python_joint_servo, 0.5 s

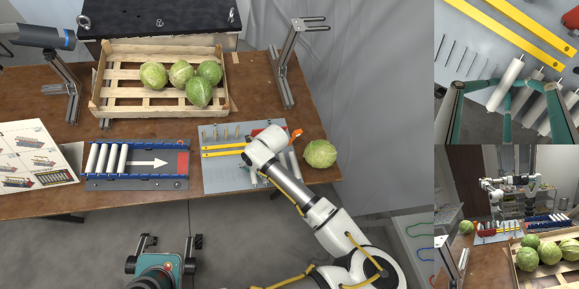R joints 112 78 -116 118 86 -78 121, 499 -436 23, 0 0 -100, 15 -99 0, 25, tips 0 -22 199, 14 11 198, -14 11 198. Torso joints 253. Base. Camera 227 -263 868, 41 -2 -91, 3 -100 3
arm.servo_j([1.947, 1.365, -2.025, 2.055, 1.508, -1.366, 2.108])
arm.gripper.move(0.025)
arm.move_thumb(0.000, -0.022, 0.199)
arm.move_index(0.014, 0.011, 0.198)
arm.move_middle(-0.014, 0.011, 0.198)
torso.move(0.253)
base.move(0.000, 0.000, 0.000)

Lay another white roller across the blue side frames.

arm.servo_j([1.984, 1.377, -1.981, 2.065, 1.549, -1.436, 2.101])
arm.gripper.move(0.010)
arm.move_thumb(0.000, -0.014, 0.197)
arm.move_index(0.009, 0.005, 0.196)
arm.move_middle(-0.009, 0.005, 0.196)
